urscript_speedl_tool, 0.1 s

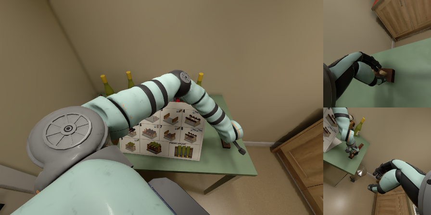R 416 288 2, 0 100 0, 33 0 94, 26, tips 12 20 105, 20 59 105, 6 59 105. L 343 589 302, 0 100 0, -78 0 -62, 23, tips 12 -21 105, 20 -57 105, 5 -58 105. Base. Head 42 46. Camera 639, -1 73 68, 100 2 0

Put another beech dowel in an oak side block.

speedl(in_tool([0.000, 0.000, 0.000, 0.00, 0.00, 0.00]), a=5) # right
rq_move(172) # right
set_thumb([0.000, 0.000, 0.000]) # right
set_index([0.000, 0.000, 0.000]) # right
set_middle([0.000, 0.000, 0.000]) # right
speedl(in_tool([0.002, -0.003, 0.030, -0.01, -0.03, 0.00]), a=5) # left
rq_move(180) # left
set_thumb([0.000, 0.000, 0.000]) # left
set_index([0.000, 0.000, 0.000]) # left
set_middle([0.000, 0.000, 0.000]) # left
set_base([0.000, 0.000, 0.00])
set_head([0.00, 0.00])
